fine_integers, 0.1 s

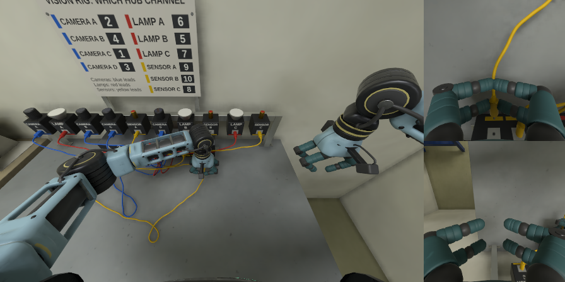R 353 -289 235, 0 1 -100, 0 100 1, 25, tips 19 -21 109, 19 21 109, -19 21 109, -19 -20 109. L 458 32 30, 3 0 -100, 4 100 0, 0, tips 19 4 106, 19 -6 108, -19 -12 108, -19 11 107. Base. Head 0 47. Camera 133 -1 574, 68 0 -73, 0 -100 0
35304,-28918,23473,-15,-31397,-101,2499,1856,-2054,10926,1857,2065,10927,-1857,2060,10935,-1857,-2035,10917,45763,3238,3034,555,31160,-63,0,1857,366,10640,1857,-627,10774,-1857,-1195,10764,-1857,1090,10674,0,0,0,1,8151

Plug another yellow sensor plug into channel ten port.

35312,-28939,23458,-14,-31392,-85,2494,1856,-2104,10907,1857,2145,10915,-1857,2099,10911,-1857,-2087,10900,48079,3238,2873,577,31115,-70,0,1856,-625,9831,1857,928,9309,-1857,476,9360,-1857,-491,9359,2,2,0,4,8151
